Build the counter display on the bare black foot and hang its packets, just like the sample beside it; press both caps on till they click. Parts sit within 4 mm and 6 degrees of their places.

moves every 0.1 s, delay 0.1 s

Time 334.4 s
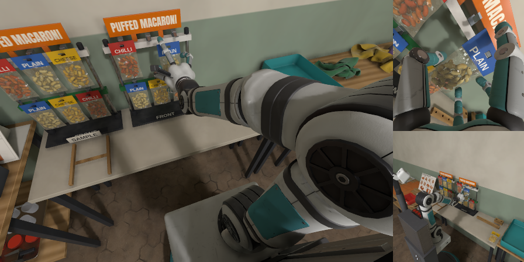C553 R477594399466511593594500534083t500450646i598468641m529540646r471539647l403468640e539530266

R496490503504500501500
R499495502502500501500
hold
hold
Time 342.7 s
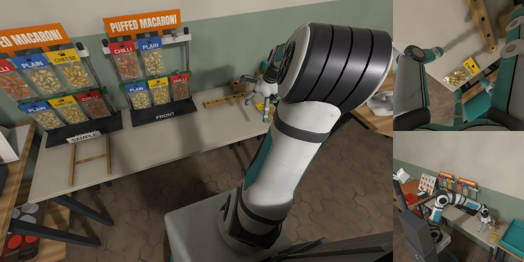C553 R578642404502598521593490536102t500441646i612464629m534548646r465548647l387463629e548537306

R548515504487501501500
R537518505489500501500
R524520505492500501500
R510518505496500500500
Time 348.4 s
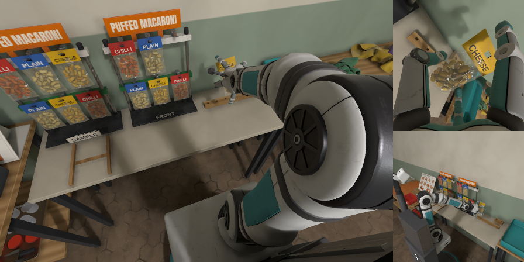C553 R535614408500553585594472518083t500450647i598468640m529540647r471540647l403468641e535529268

R463478501515494510500
R464478501515493511500
R465478501514493511500r500497500
R466479501513493512500
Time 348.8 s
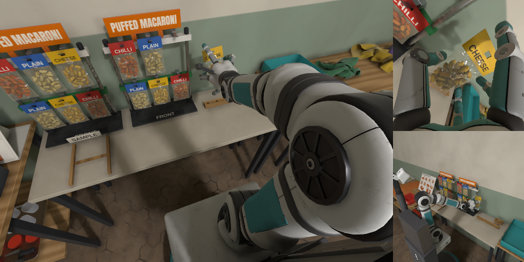C553 R517602409483530594596484522083t500450647i598468640m529540647r471539647l403468641e536530264

R466479501512492512500
R469480501510492511500
R475483501509493510500
R481487501507495507500
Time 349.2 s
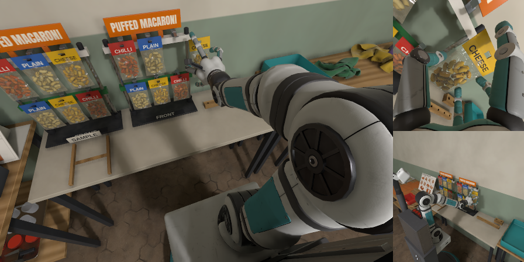C553 R504594409471513595595496530083t500450647i598468640m529540647r470539647l403468641e537530266

R487490500504496505500
R492494500
R497497500501499501500
R500499500
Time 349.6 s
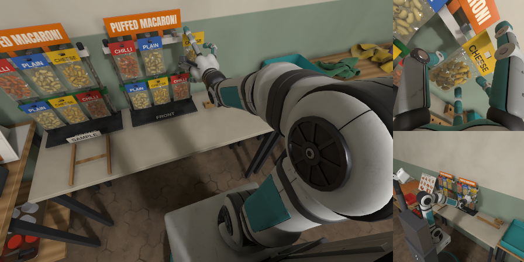C553 R498590409466506594594500534083t500450647i598468640m529540647r470539647l403468641e537529268

hold
hold
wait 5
R489499498
R476499496
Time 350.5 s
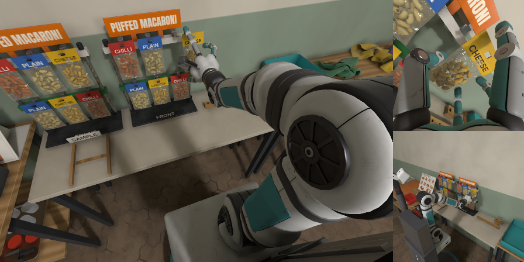C553 R498590409466506594594500534083t500450647i598468640m529540647r470539647l403468641e537529268

R471500496
R474500498
R483500503
R491501508
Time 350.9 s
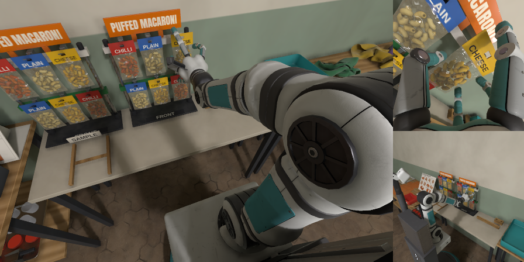C553 R486590408466506594594500534083t500450647i598468640m529540647r470539647l403468641e536529271

R496502509
R499502506
hold
hold
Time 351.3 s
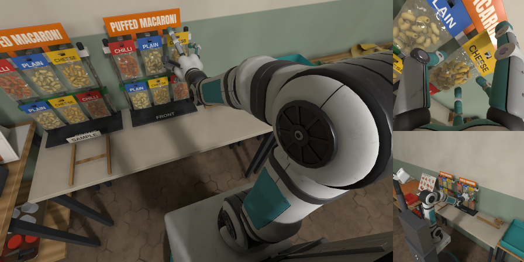C553 R484591411466506594594500534083t500450647i598468640m528540646r470539647l403468641e535529274

R501499500
hold
hold
hold
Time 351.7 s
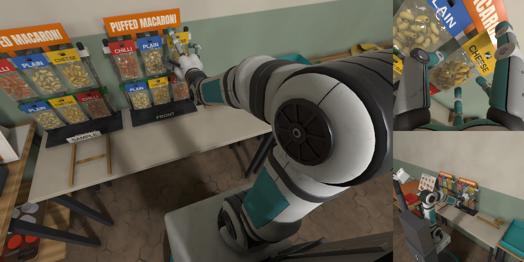C553 R484591411466506594594500534083t500450647i598468640m528540646r470539647l403468641e535529274

hold
hold
hold
hold
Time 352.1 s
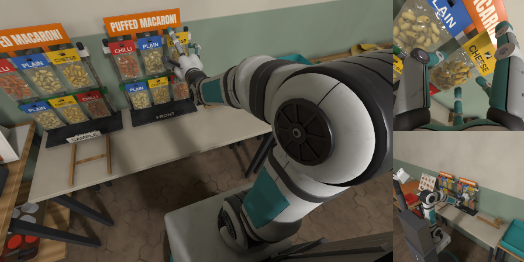C553 R484591411466506594594500534083t500450647i598468640m528540646r470539647l403468641e535529274

hold
hold
hold
hold
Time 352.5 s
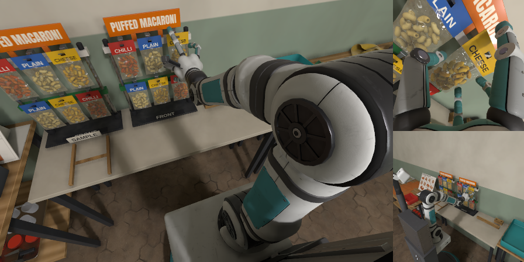C553 R484591411466506594594500534083t500450647i598468640m528540646r470539647l403468641e535529274

hold
Rt500505499m500497500r501497499
hold
hold
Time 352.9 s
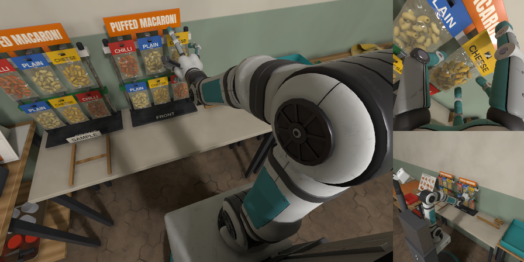C553 R484591411466506594594500534083t500450647i598468640m529540647r470539647l403468641e535529274

hold
hold
hold
hold
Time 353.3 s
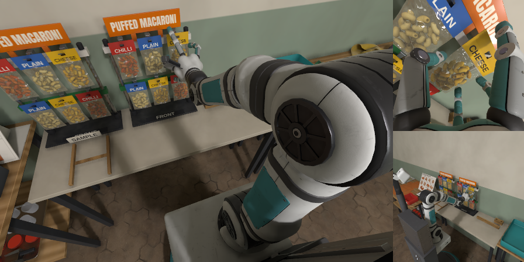C553 R484591411466506594594500534083t500451647i598468640m529540647r470539647l403468641e535529274

hold
hold
hold
hold
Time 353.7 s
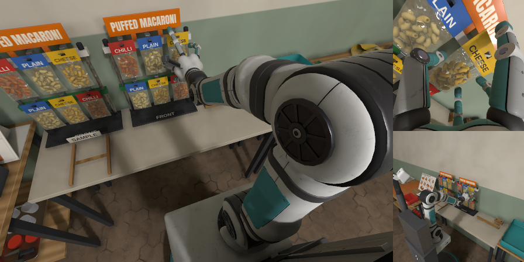C553 R484591411466506594594500534083t500451647i598468640m529540647r470539647l403468641e535529274

R501498499
R502497498
R502497497
R503498496
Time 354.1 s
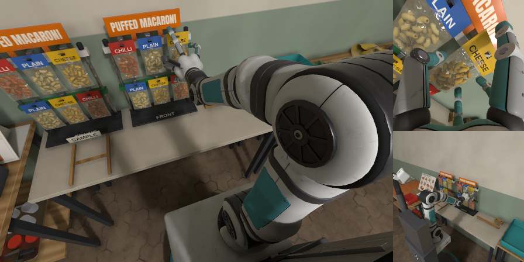C553 R484591411466506594594500534083t500451647i598468640m529540647r470539647l403468641e535529274

R503499496
R503499497
hold
hold
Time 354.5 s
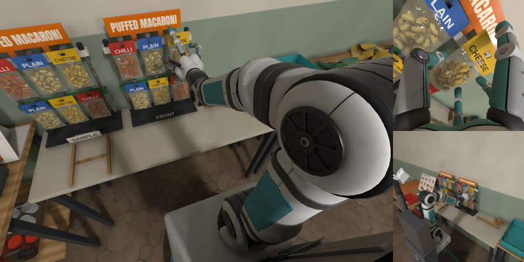C553 R485590409466506594594500534083t500451647i598468640m529540647r470539647l403468641e536529272

hold
Rm499497499r502498500
hold
hold
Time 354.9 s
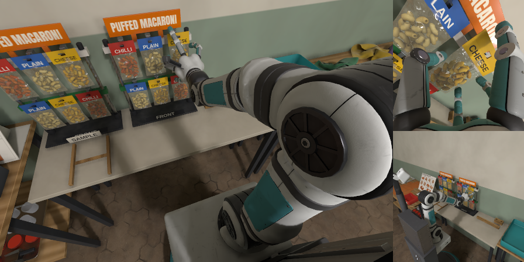C553 R485590409466506594594500534083t500451647i598468640m529540647r471539647l403468641e536529272

hold
hold
hold
hold
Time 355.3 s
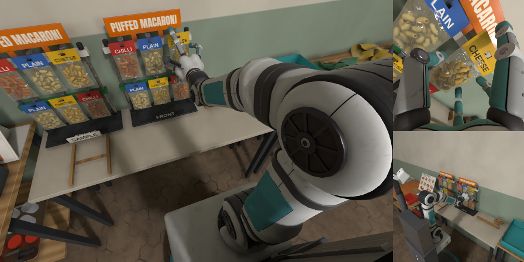C553 R485590409466506594594500534083t500451647i598468640m529540646r471540647l403468641e536529272

hold
R500500502
R499500505
R499501505
R500502503
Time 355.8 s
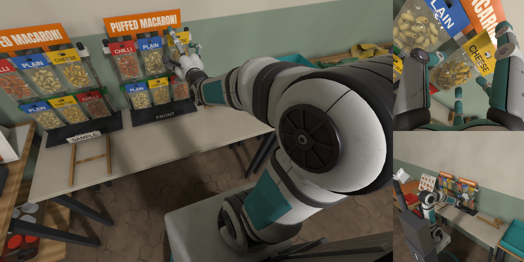C553 R485591411466506594594500534083t500451647i598468640m529540646r471540647l403468641e535529274

hold
hold
hold
hold
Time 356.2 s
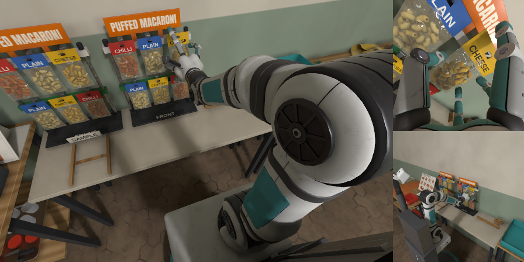C553 R485591411466506594594500534083t500451647i598468640m529540646r471540647l403468641e535529274

hold
Rm499498500r500497499
hold
hold
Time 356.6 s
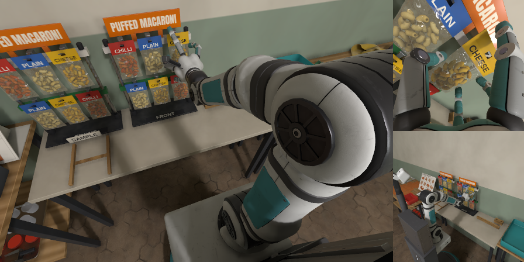C553 R485591411466506594594500534083t500451647i598468640m529540646r471540647l403468641e535529274

hold
hold
hold
hold
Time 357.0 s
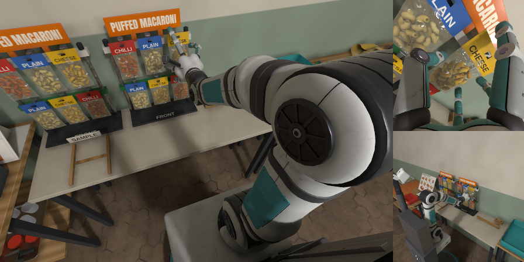C553 R485591411466506594594500534083t500451647i598468640m529540646r470540646l403468641e535529274

hold
hold
R502498499
R502497498
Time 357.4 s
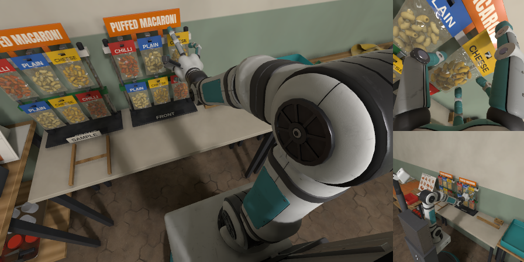C553 R485591411466506594594500534083t500451647i598468640m529540646r470540646l403468641e535529274

R502497496
R502498495
R501499496
R500499497
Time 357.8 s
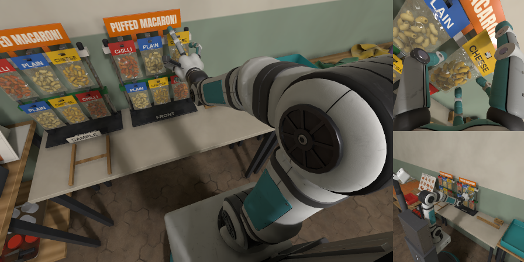C553 R485590410466506594594500534083t500451647i598468640m529540646r470540646l403468641e536529272

R500499498
hold
hold
hold
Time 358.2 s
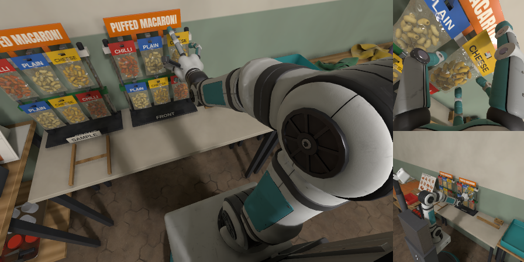C553 R485590409466506594594500534083t500451647i598468640m529540646r470540646l403468641e536529272

hold
hold
hold
hold
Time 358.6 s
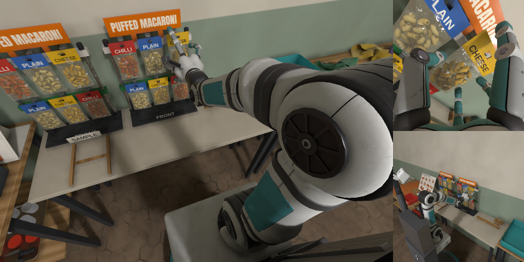C553 R485590409466506594594500534083t500451647i598468640m529540646r470540646l403468641e536529272

hold
hold
hold
R501500500
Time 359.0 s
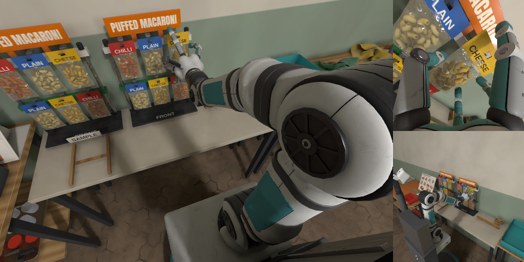C553 R485590409466506594594500534083t500451647i598468640m529540646r470540646l403468641e536529272

R499500503
R498500506
R499501505
R500502503
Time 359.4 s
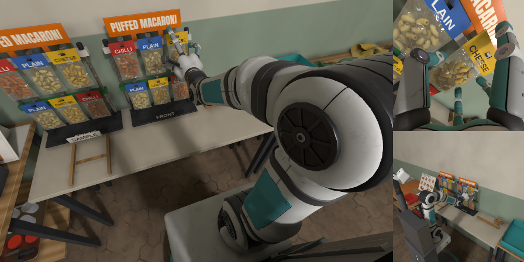C553 R484591411466506594594500534083t500451647i598468640m529540646r470540646l403468641e535529274

hold
hold
hold
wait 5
R499501505t500502500r501499500
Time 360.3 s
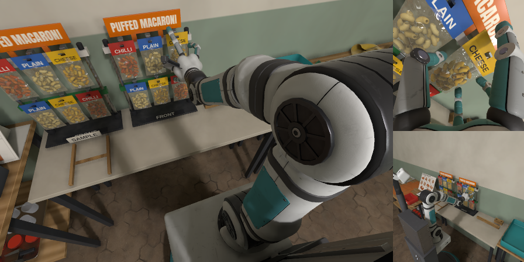C553 R484591411466506594594500534083t500451647i598468640m529540646r470540646l403468641e535529274

R497503510t500501500m500499500r500499500
R497505510t500499500m500501500r500501500
R499503507m501501500r499501500
R500501504t500499500m501501500r499501500
